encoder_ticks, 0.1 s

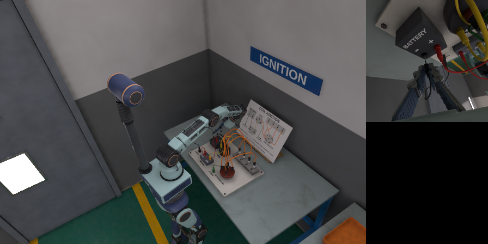R joints -4 77 3 43 25 96 -144, 549 175 127, -57 41 -71, -59 -81 0, 12. Torso joints 445. Base. Camera -394 -944 1518, 39 66 -65, 78 -60 -14
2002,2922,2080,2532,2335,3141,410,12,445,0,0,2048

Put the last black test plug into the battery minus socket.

2002,2920,2079,2536,2334,3137,409,0,444,0,0,2048
